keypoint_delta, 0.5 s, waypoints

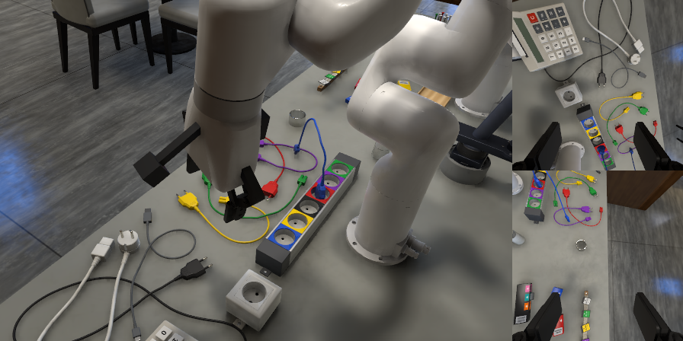R 216 347 1072, -44 84 -31, -81 -23 54, 89. L -40 383 406, -12 99 11, -58 -16 79, 89. Camera 627, 3 65 76, 100 -4 0

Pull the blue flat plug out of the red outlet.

L511544668546535436602462497
